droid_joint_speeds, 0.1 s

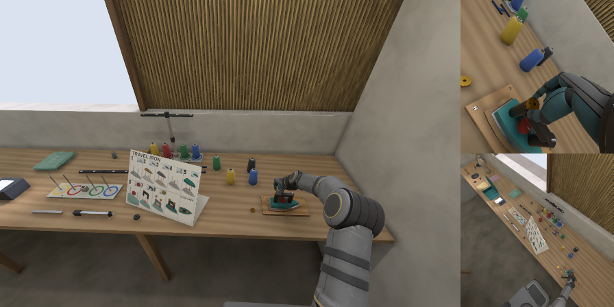R joints 27 50 23 82 7 16 -39, 629 -51 898, 2 0 -100, 96 26 2, 10, tips 7 23 104, 14 55 105, 5 38 58. Torso joints 584. Base. Camera 28 162 1575, 80 3 -59, 4 -100 0

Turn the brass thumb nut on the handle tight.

[0.00, 0.00, 0.00, 0.00, 0.00, 0.00, 0.00, 0.86, 0.003, -0.071, 0.008, -0.015, 0.083, 0.010, 0.000, 0.000, 0.000, 0.000, 0.000, 0.000, 0.00]
